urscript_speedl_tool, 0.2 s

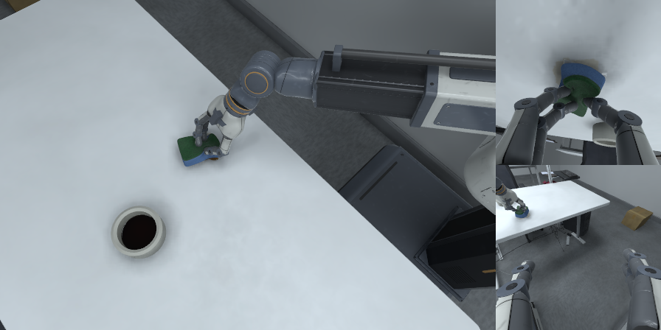R 341 510 772, -82 56 -9, -17 -8 98, 126, tips 0 -75 146, 12 74 147, -12 74 147. L -65 685 343, -47 87 -15, 51 12 -85, 12, tips 0 16 144, 12 -19 147, -12 -8 144. Camera 726, 5 92 39, 100 -5 0

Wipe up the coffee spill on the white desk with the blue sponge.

speedl(in_tool([0.001, -0.002, 0.001, 0.00, 0.00, 0.00]), a=5) # right
rq_move(0) # right
set_thumb([0.000, 0.000, 0.000]) # right
set_index([0.000, 0.000, 0.000]) # right
set_middle([0.000, 0.000, 0.000]) # right
speedl(in_tool([0.004, -0.120, 0.016, 0.00, 0.00, 0.00]), a=5) # left
rq_move(255) # left
set_thumb([0.000, 0.000, 0.000]) # left
set_index([0.000, 0.000, 0.000]) # left
set_middle([0.000, 0.000, 0.000]) # left
